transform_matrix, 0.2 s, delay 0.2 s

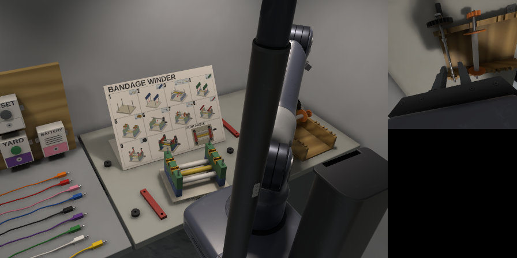R 496 -446 125, 0 1 -100, -99 -13 0, 29. Base. Camera -409 462 851, 71 -39 -59, -46 -89 4
matrix: 0.128 -0.992 0.000 0.496 -0.992 -0.128 0.012 -0.446 -0.012 -0.002 -1.000 0.125; gripper: 0.029
base: 0.000 0.000 0.000

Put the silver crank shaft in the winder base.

matrix: 0.048 -0.999 0.001 0.507 -0.999 -0.048 0.002 -0.480 -0.002 -0.001 -1.000 0.114
